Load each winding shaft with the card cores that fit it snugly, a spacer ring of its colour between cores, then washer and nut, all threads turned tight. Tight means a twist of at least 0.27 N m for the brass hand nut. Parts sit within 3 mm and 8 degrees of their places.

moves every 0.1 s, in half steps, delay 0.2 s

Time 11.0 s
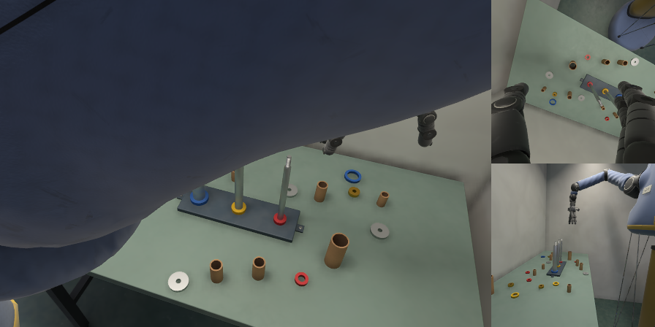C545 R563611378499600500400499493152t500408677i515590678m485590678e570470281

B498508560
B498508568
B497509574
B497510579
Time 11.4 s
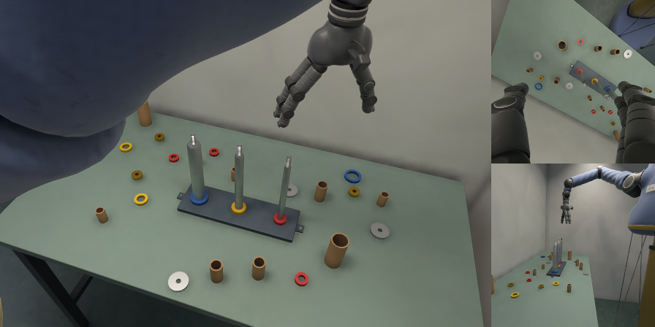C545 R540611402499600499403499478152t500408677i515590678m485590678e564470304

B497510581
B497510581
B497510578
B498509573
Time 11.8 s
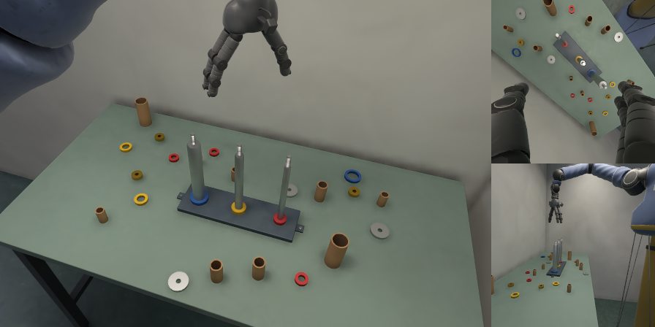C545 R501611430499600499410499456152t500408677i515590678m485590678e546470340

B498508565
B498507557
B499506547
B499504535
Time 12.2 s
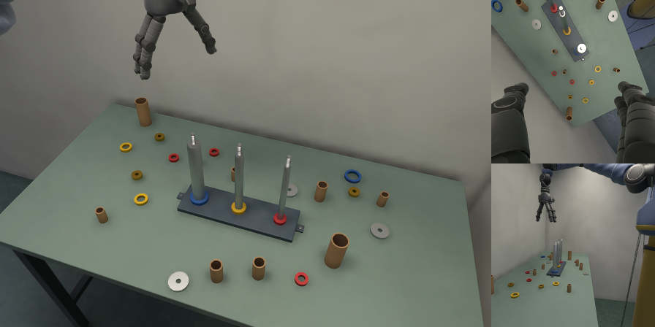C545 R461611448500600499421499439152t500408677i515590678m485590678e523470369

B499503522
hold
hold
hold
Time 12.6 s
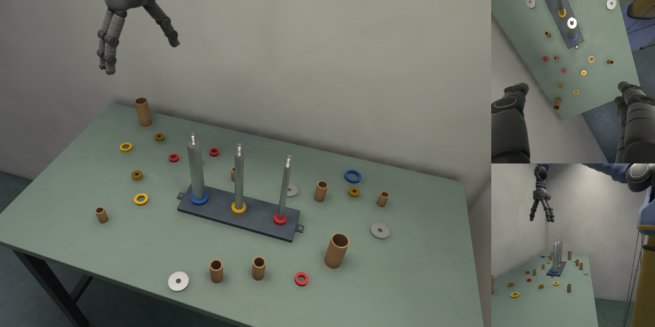C545 R442611453500600499427499432152t500408677i515590678m485590678e508470382

hold
hold
R517504485500504500500t500505500i500495500m500495500
R541514470500510500500t500512500i500488500m500488500
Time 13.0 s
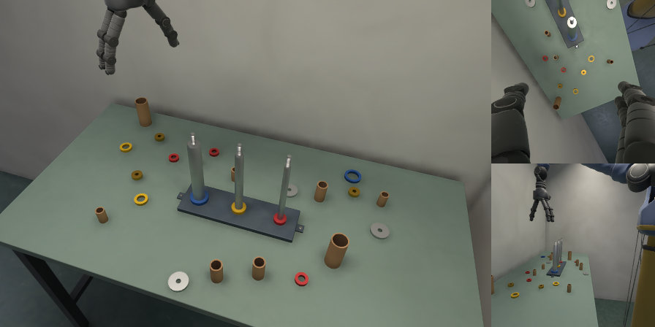C545 R443611453500600499427499432152t500408677i515590678m485590678e508470382

R568524455500516500500
R584532444502522500500t500510499i500490499m500490499
R591534440502524500500t500508499i500489499m500489499
R591534440500524500500t500507500i500489500m500489500
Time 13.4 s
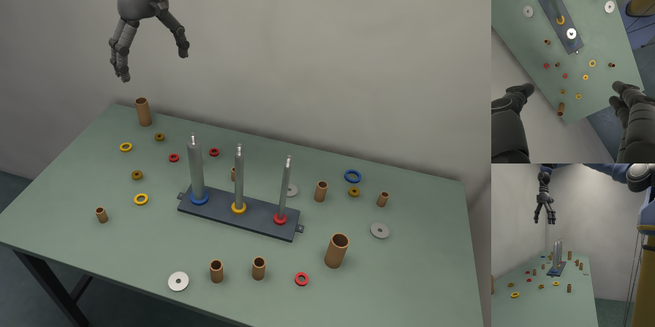C545 R453615447500600499421499439137t500420677i515579679m485579679e511469376

R592536442500524500500t500506500i500488500m500488500
R590536442500522498500t500506500i500487500m500487500
R591536440500522498500t500507500i500488500m500488500
R591536440500524500500t500508500i500488500m500488500
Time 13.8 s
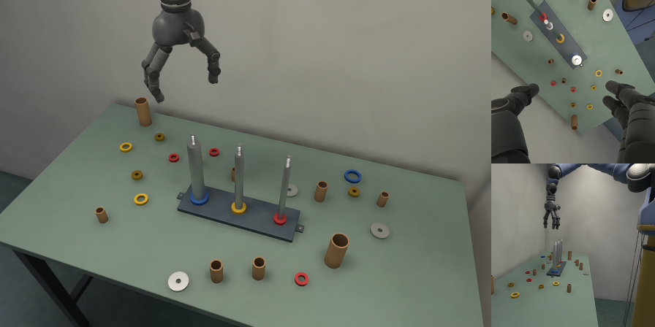C545 R472623435499600500412499453115t500428677i515565678m485565678e518467364

R591536440500524500500t500509500i500488500m500488500
R591534440500524500500t500509500i500488496m500488496
R591534440500522498500t500509500i500488491m500488491
R592536442500522498500t500509500i500487485m500487485
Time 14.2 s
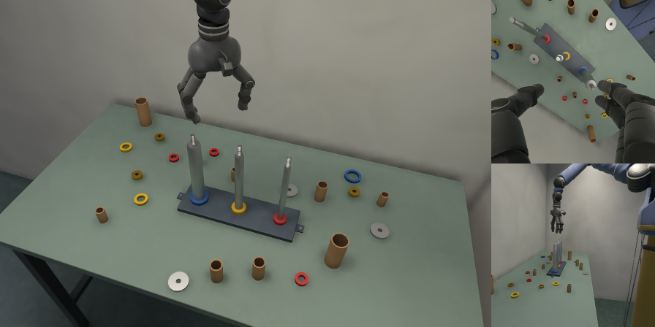C545 R491632423499600499405499469091t500438677i515551678m485551678e521465353

R590538442500524498500t500509500i500495493m500495493
R590538444500524500500t500511496i500496493m500496493
R590542442500522500500t500512490i500498495m500498495
R588546444500522498500t500512486
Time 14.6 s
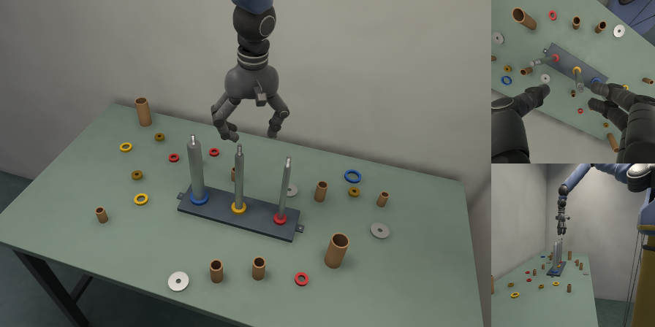C545 R510640411499600499401499485067t500448677i515537666m485537666e525465345

R586550444500522498500t500511489i500499499m500499499
R582552448500522498500t500512498i500493497m500493497
R580556446500522498500t500499499i500500499m500500499
R578560449500520498500t500500497i500500499m500500499
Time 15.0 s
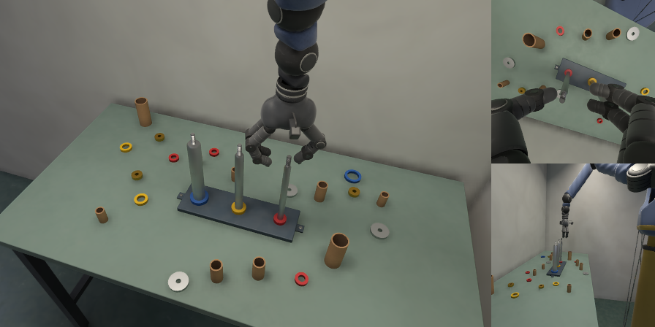C545 R528650399499600499400499501049t500464663i515535661m485535661e529469340

R578562449500520498500t500496496i500503500m500503500
R576564451500520498500e532560497
R576566451500520498500t500499498i500501500m500501500
R574568453502520500500
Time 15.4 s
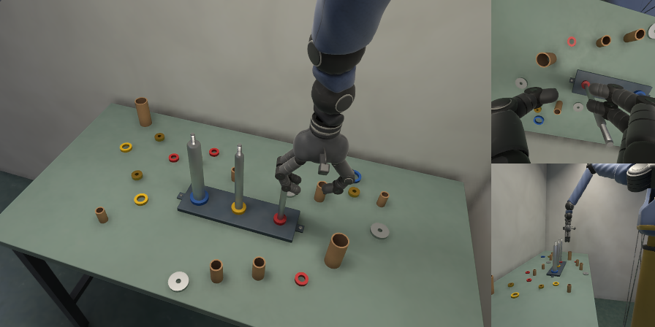C545 R545663389499600499401499516047t500464660i515534660m485534660e533476338

R570570453500516498500
R562572459500512498500
R543562472500508498500
R523548483
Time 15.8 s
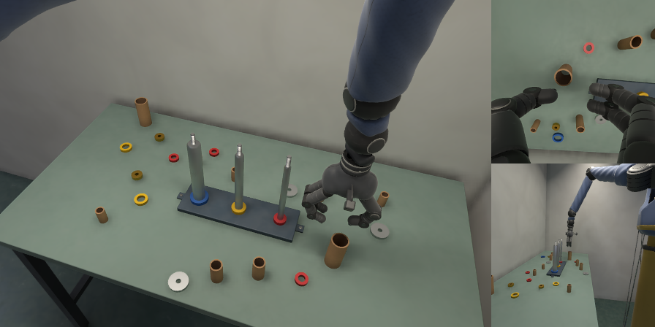C545 R561679379499600499404499528048t500464659i515534660m485534660e539489336

R508526492
hold
hold
hold
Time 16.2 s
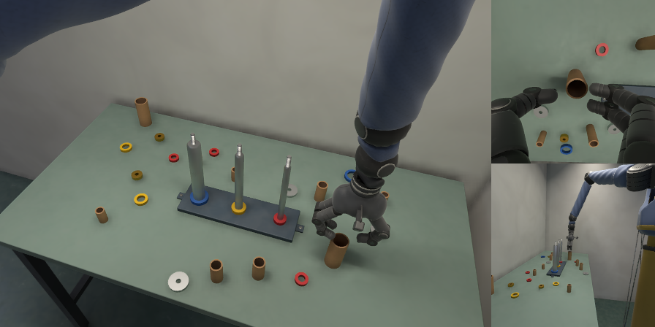C545 R566688376499600500405499531048t500464659i515534660m485534660e542498338

hold
hold
R496496500
R494494502
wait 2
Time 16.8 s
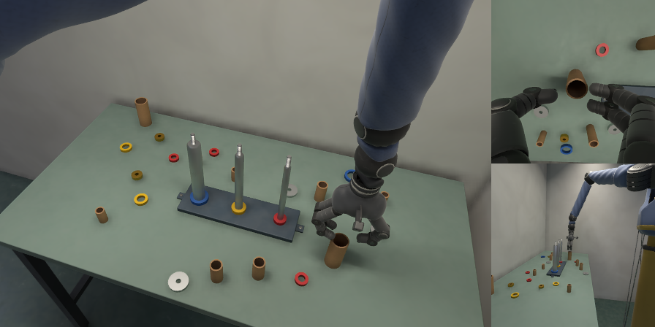C545 R566688376500600500405500531048t500464659i515534660m485534660e542498339

hold
R492516500
R490534502
R490538502498498500500
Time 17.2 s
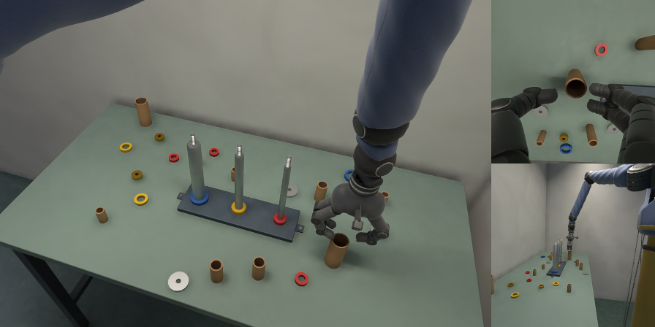C545 R565687376500600500405500531048t500464659i515534660m485534660e542497339

R496532500e507542518
R498528500e507540514
R498524498e505534514
R496512498e501524518
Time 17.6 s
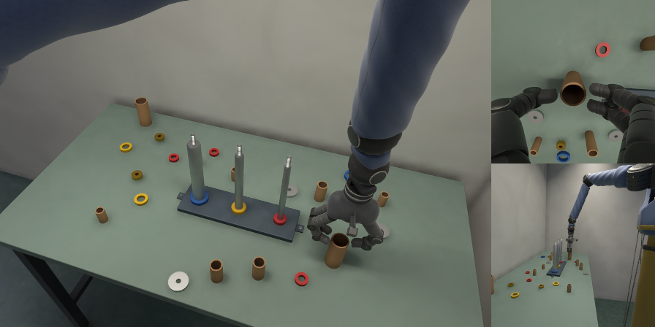C545 R564695376499600499405500530048t500464659i515534660m485534660e543504342

hold
hold
R498498500t500504500i500496500m500496500
R498500500t500505500i500495500m500495500
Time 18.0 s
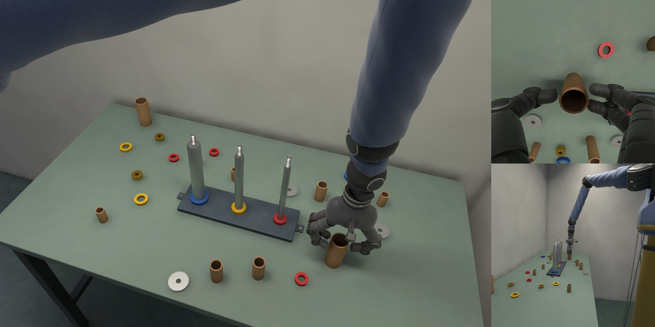C545 R564698376499600499405500530048t500464659i515534660m485534660e544507343

hold
Rt500506500i500495500m500495500
Ri500495500m500495500
Rt500499500i500495500m500500501
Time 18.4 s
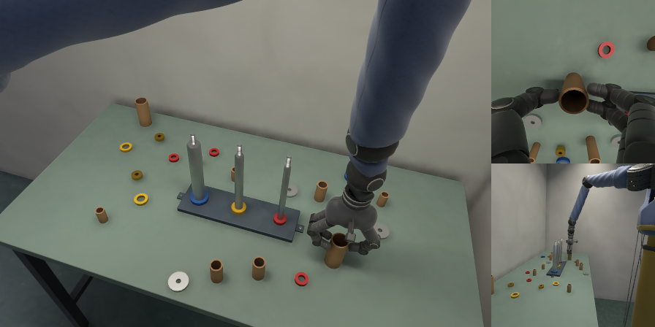C545 R564699376499600499405500530040t500468659i515530660m485530660e544507343

Rt500501498i500499499m500499499
Rt500505497i500497498m500496498
Rt500508497i500496498m500495498
R496494500m500495498
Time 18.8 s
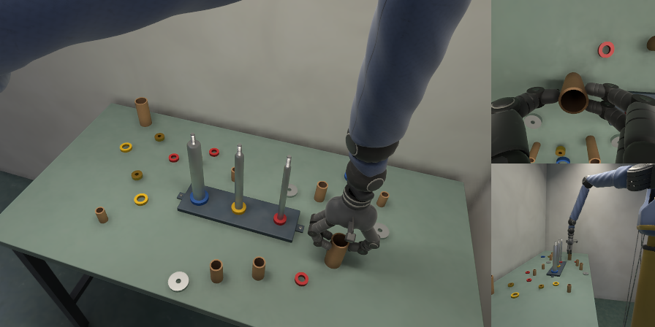C545 R564699376500600499405500530038t500468659i515527660m485529660e544507343

R494472502t500507498i500494498m500494498
R490444504
R478414509
R467396513
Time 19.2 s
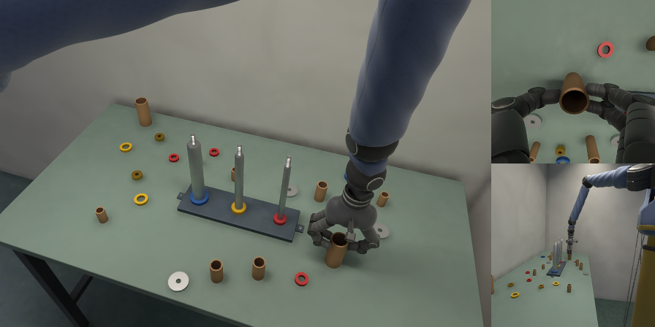C545 R564697377499600499405500530035t500471658i515528660m485528660e543506343

R457390520e481426471
R453390524e479428471
R451392526500500502500e475430477
R451392526
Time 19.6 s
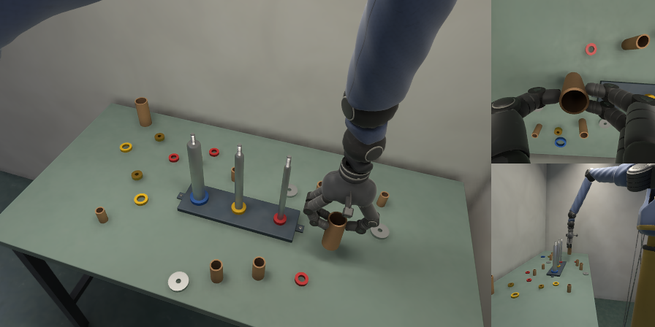C545 R559678379500600499405500530035t500471658i515528660m485528660e540489337

R451392526500500502500
R449390526
R447392526
R445396526500500502500
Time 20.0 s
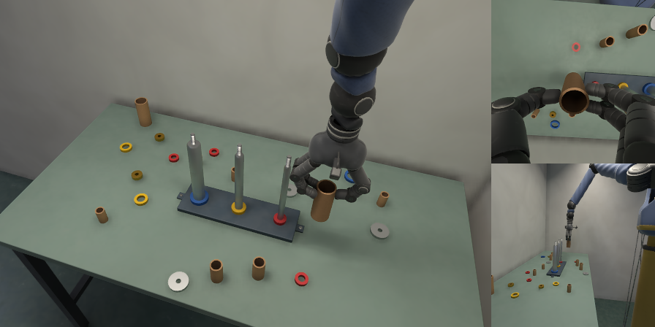C545 R549656385500600499405500530035t500471658i515528660m485528660e533473331

R435404533
R426416539500500504500e476464491
R412436546
R404452550
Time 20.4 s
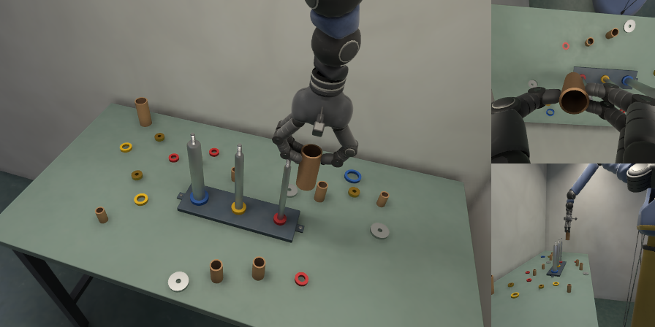C545 R538635391499600500405499530035t500471658i515528660m485528660e524458325

R396474555500500504500
R394490555
R392500557
R392502555502500502500
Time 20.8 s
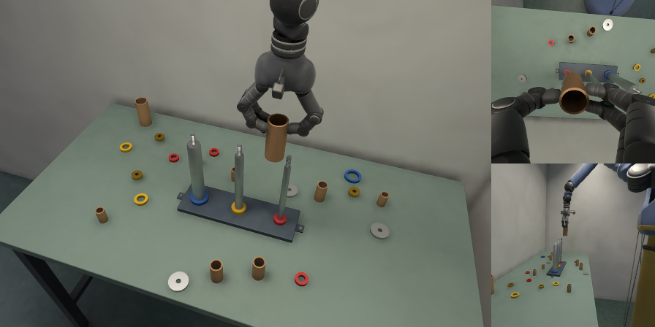C545 R519625401498600500405498530035t500471658i515528660m485528660e520453328

R392504555
R392504553502500504500
R394504553
R398504551
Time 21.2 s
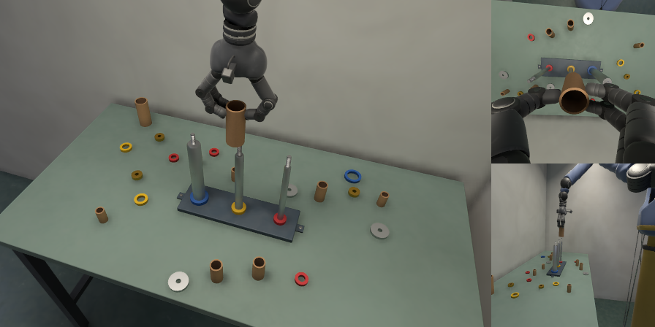C545 R497626412497600500405497530035t500471658i515528660m485528660e520457340

R416502542
R439500531
R469498513
R488498503502500502500
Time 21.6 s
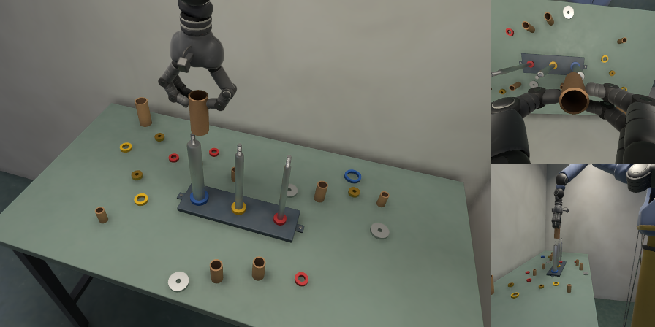C545 R477627423496600500405496530035t500471658i515528660m485528660e520463353

hold
hold
R500496496
hold
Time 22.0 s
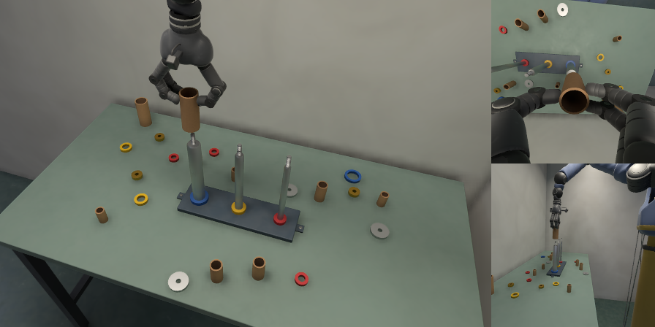C545 R473627425495600501405495530035t500471658i515528660m485528660e520465356

R500496496
R500496494
hold
hold
hold
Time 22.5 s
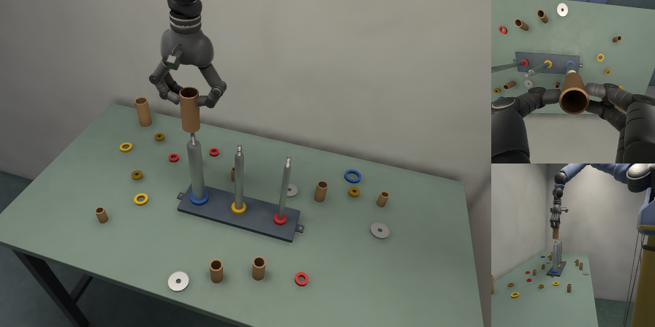C545 R473627425495600501405495530035t500471658i515528660m485528660e520464355

R498514496498500496500
R498534496496500492500
R496546498
R498544500
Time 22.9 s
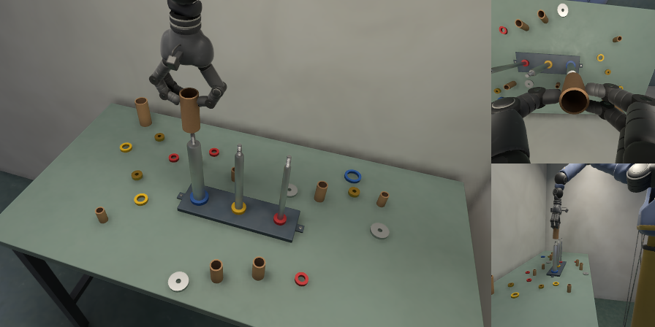C545 R473628425496600501405496530035t500471658i515528660m485528660e520465357

R500534498
R500524496
R498520496
R498520496
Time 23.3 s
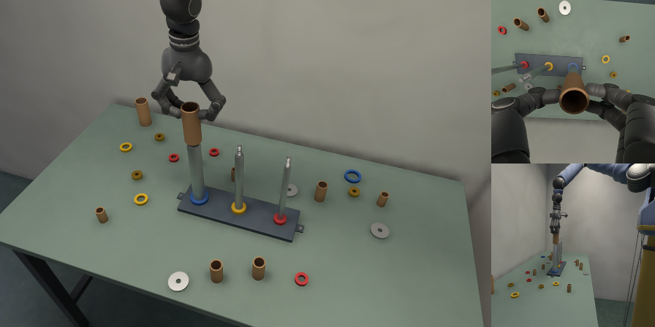C545 R473638425498600499405499530035t500471658i515528660m485528660e520471364

R500528498
R500538498
R500550498
R500554498
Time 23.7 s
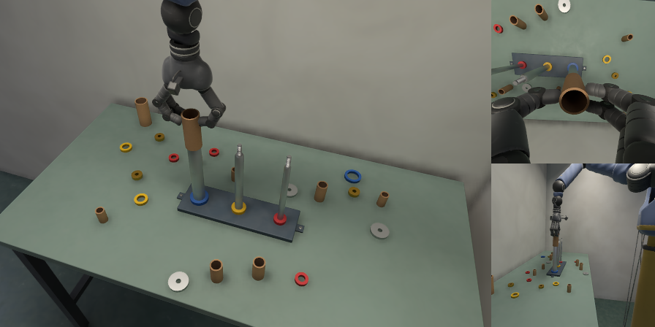C545 R473643425498600499405499530035t500471658i515527659m485528659e520474367

R500556496
R500556496
R500556496
R500556496
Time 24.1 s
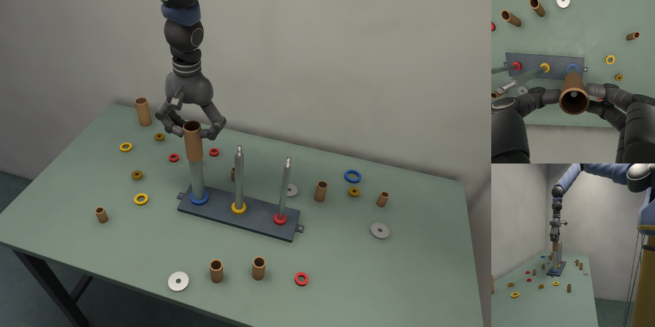C545 R473653425498600499405499530035t500471658i515527659m485528659e521481373

R500556496
R500556496
R500552496
R500544496i500493498m500495500
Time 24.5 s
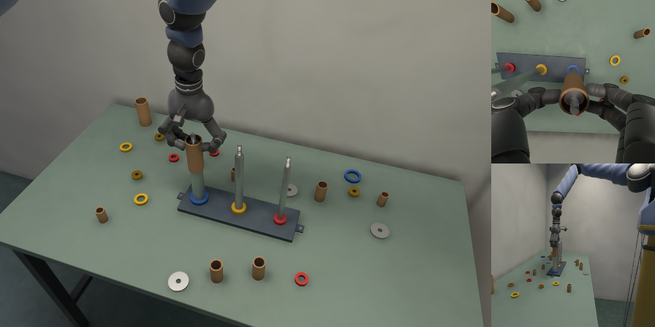C545 R473664425498600499405499530035t500471658i515527659m485528659e521489379

R500528496
hold
hold
hold
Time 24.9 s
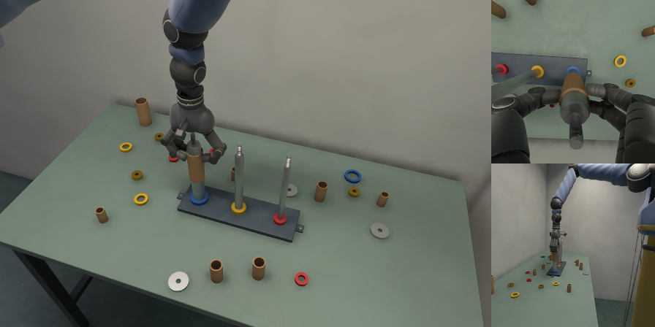C545 R473673425498600499405499530035t500471658i515527659m485528660e521495383

Rt500503499i500497499m500497500
R500498496t500500499i500499500m500499500
Rt500498500i500501500m500501500
Rt500497500i500503500m500503500
R500498496t500496500i500504500m500504500
R500492496t500494503i500509505m500509505
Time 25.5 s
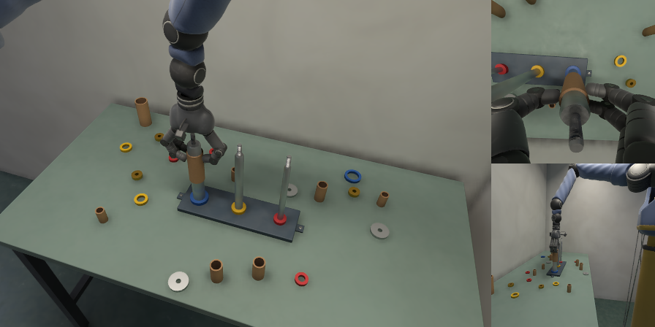C545 R473673425498600499405499530037t500469658i515528660m485529660e521495383

R498472496t500494505i500508506m500509506
R498446498t500496504m500506504e505472476
R500416498m500502501e506450460
R502394498
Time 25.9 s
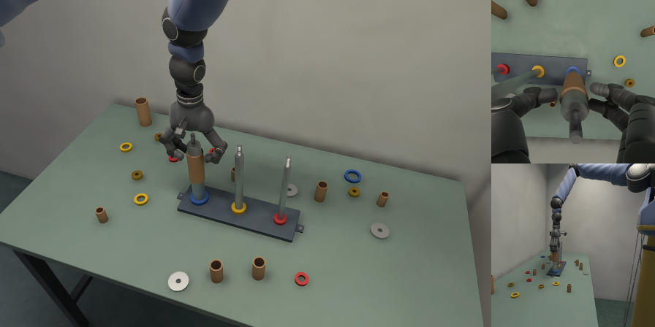C545 R473670424498600499405499530052t500462662i515537664m485538665e521494382

R516386501
R534400505
R567440513
R593486520
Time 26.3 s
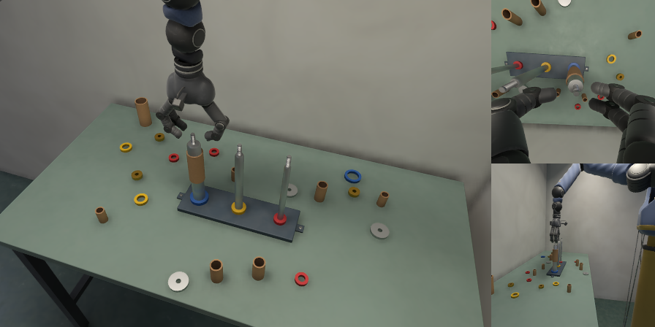C545 R475649425499600500405499530054t500462663i515538665m485538665e521480371

R605524523
R605540523
R601548522
R599550520
